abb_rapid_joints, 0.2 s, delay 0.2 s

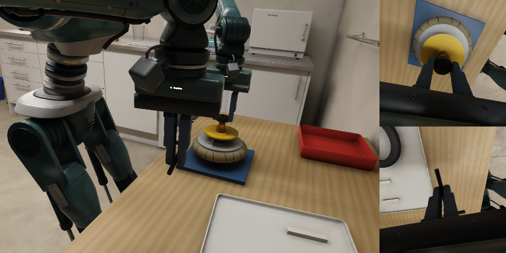R joints 84 79 -87 109 -92 88 -60, 397 -400 182, 0 0 -100, -100 1 0, 6. L joints 105 -7 -124 75 -63 61 155, 451 -77 136, 0 -1 -100, -99 11 0, 30. Torso joints 437. Base. Camera 463 -737 371, -14 91 -38, 98 17 6
T_ROB_R: MoveAbsJ [83.7,79.2,-87.1,108.8,-92.3,87.6,-60.1], vmax, fine, tool0;
T_ROB_R: g_MoveTo 5.7;
T_ROB_L: MoveAbsJ [105.0,-7.4,-123.8,75.2,-62.9,60.7,154.8], vmax, fine, tool0;
T_ROB_L: g_MoveTo 29.7;
Set_torso [437.2];
Set_base [0.0,0.0,0.0];

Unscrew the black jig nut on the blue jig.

T_ROB_R: g_MoveTo 0.2;
T_ROB_L: MoveAbsJ [105.2,-7.9,-124.2,74.7,-62.5,61.0,157.7], vmax, fine, tool0;
T_ROB_L: g_MoveTo 0.0;
